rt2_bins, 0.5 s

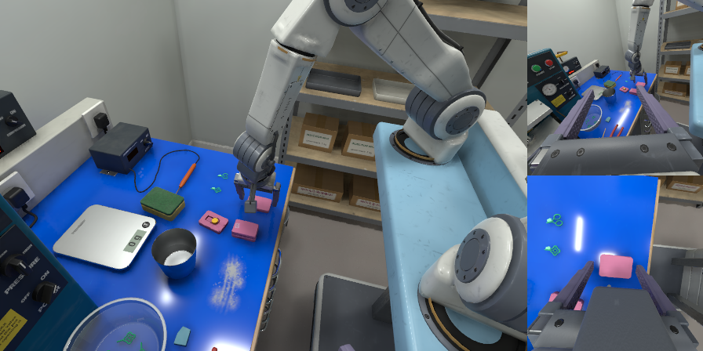R 622 -106 790, 0 -34 -94, -100 -1 0, 80. L 494 327 1081, 57 -79 -23, -82 -55 -13, 80. Camera 533 380 1344, 12 -72 -69, -97 -23 7

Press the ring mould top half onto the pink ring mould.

0 126 126 119 128 128 124 1 128 128 128 128 128 128 0
